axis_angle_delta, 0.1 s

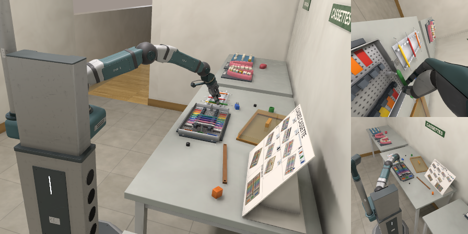R 621 -558 69, -15 -45 -88, 98 -16 -9, 0, tips 15 36 124, 16 56 126, 7 45 63. Base. Camera -963 -595 656, 90 16 -41, 20 -98 7

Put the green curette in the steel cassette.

position: 0.0 0.0 0.0; rotation: 0.44 -0.60 0.67 0.1; gripper: 0.1; thumb: 0.1 0.8 -0.2; index: 0.1 -0.9 -0.3; middle: 0.0 0.0 0.0
base: -4.8 -0.1 1.7
